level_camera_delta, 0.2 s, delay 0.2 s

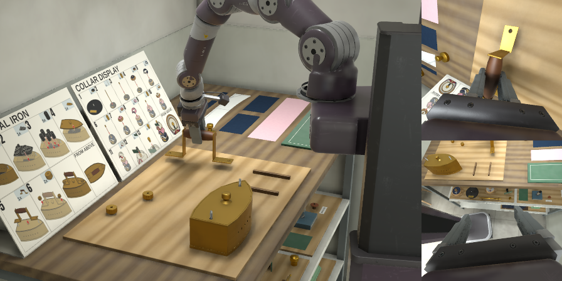R 569 555 1672, -68 73 9, 14 1 99, 94. L -30 718 1816, 12 93 35, -28 37 -89, 30. Base. Camera 818, 0 37 93, 100 -1 0

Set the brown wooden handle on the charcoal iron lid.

R501500499500500500500 L512455427500472500490
